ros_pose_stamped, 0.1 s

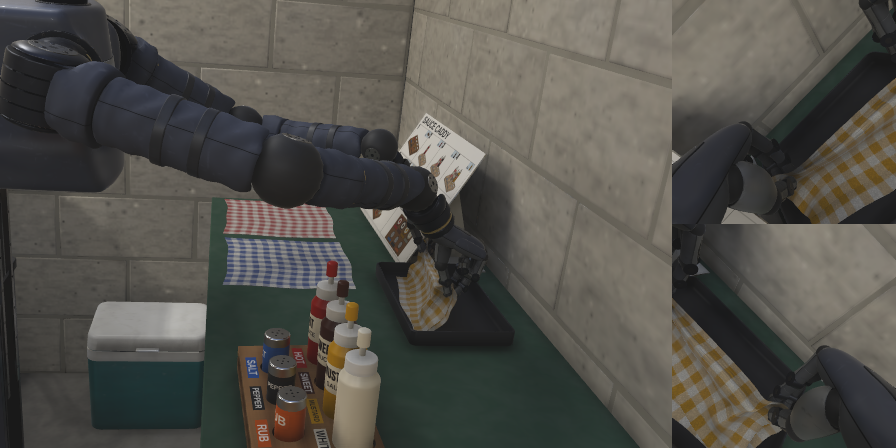R 712 -74 87, 4 1 -100, 98 22 4, 0, tips 16 35 125, 24 48 125, 7 46 125, -10 43 56, -22 42 51. L 709 131 86, 4 -1 -100, -98 20 -4, 0, tips 16 -43 123, 22 -57 125, 5 -58 125, -13 -53 122, -28 -55 109. Base. Camera 300 -1231 605, 15 93 -33, 99 -13 9
right_pose: {position: {x: 0.7116, y: -0.0743, z: 0.0873}, orientation: {x: 0.626, y: 0.780, z: 0.016, w: 0.012}}
right_gripper: {position: 0.0000}
right_thumb: {thumb_x: 0.0164, thumb_y: 0.0350, thumb_z: 0.1249}
right_index: {index_x: 0.0245, index_y: 0.0479, index_z: 0.1250}
right_middle: {middle_x: 0.0074, middle_y: 0.0462, middle_z: 0.1246}
right_ring: {ring_x: -0.0096, ring_y: 0.0426, ring_z: 0.0561}
right_little: {little_x: -0.0218, little_y: 0.0416, little_z: 0.0511}
left_pose: {position: {x: 0.7088, y: 0.1306, z: 0.0856}, orientation: {x: -0.630, y: 0.776, z: -0.018, w: 0.012}}
left_gripper: {position: 0.0000}
left_thumb: {thumb_x: 0.0164, thumb_y: -0.0427, thumb_z: 0.1226}
left_index: {index_x: 0.0217, index_y: -0.0573, index_z: 0.1253}
left_middle: {middle_x: 0.0045, middle_y: -0.0580, middle_z: 0.1249}
left_ring: {ring_x: -0.0128, ring_y: -0.0532, ring_z: 0.1220}
left_little: {little_x: -0.0281, little_y: -0.0549, little_z: 0.1093}
base: {forward: 0.0000, left: 0.0000, turn_left: 0.000}

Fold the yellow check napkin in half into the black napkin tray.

right_pose: {position: {x: 0.7231, y: -0.0757, z: 0.0750}, orientation: {x: 0.626, y: 0.780, z: 0.016, w: 0.013}}
right_thumb: {thumb_x: 0.0172, thumb_y: 0.0576, thumb_z: 0.1166}
right_index: {index_x: 0.0207, index_y: 0.0382, index_z: 0.1208}
right_middle: {middle_x: 0.0049, middle_y: 0.0377, middle_z: 0.1198}
right_ring: {ring_x: -0.0101, ring_y: 0.0420, ring_z: 0.0564}
right_little: {little_x: -0.0215, little_y: 0.0416, little_z: 0.0512}
left_pose: {position: {x: 0.7204, y: 0.1330, z: 0.0744}, orientation: {x: -0.630, y: 0.776, z: -0.014, w: 0.012}}
left_thumb: {thumb_x: 0.0171, thumb_y: -0.0569, thumb_z: 0.1164}
left_index: {index_x: 0.0205, index_y: -0.0472, index_z: 0.1217}
left_middle: {middle_x: 0.0047, middle_y: -0.0540, middle_z: 0.1229}
left_ring: {ring_x: -0.0127, ring_y: -0.0529, ring_z: 0.1219}
left_little: {little_x: -0.0280, little_y: -0.0553, little_z: 0.1094}
